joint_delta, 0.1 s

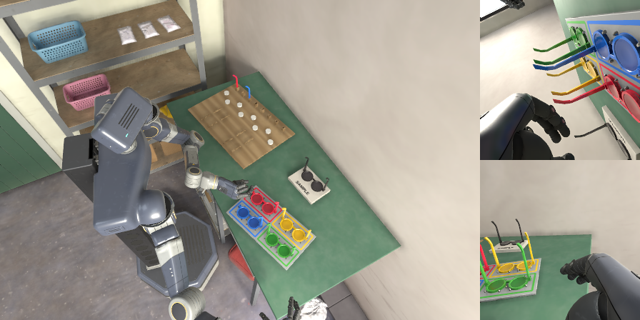R joints 79 70 -52 26 114 -102 -49, 411 -557 118, 8 75 -66, 96 12 24, 96, tips 15 -12 123, 21 106 124, 4 106 125, -13 107 122, -28 104 102. L joints 10 35 -88 114 -35 -76 -15, 438 -75 142, 93 25 -26, -27 96 -2, 19, tips 15 -29 125, 24 -63 125, 7 -64 125, -10 -40 66, -21 -39 59. Torso joints 576. Base. Camera 247 -667 1274, 14 54 -83, 97 -25 0

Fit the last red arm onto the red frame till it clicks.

Rt500500500 L674508432561548563466499t500500500r500500500l500500500 B500500500
